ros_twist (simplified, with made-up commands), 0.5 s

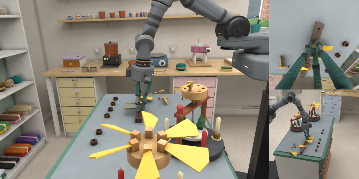R 600 111 869, 9 0 -100, 50 86 5, 16. Base. Camera 526 959 1256, 11 -94 -33, -99 -10 -4

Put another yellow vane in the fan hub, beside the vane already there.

twist: {linear: {x: -0.045, y: 0.062, z: 0.100}, angular: {x: -0.03, y: 0.02, z: -0.03}}
gripper: {position: 0.000}
cmd_vel: {linear: {x: 0.000, y: 0.000}, angular: {z: 0.000}}
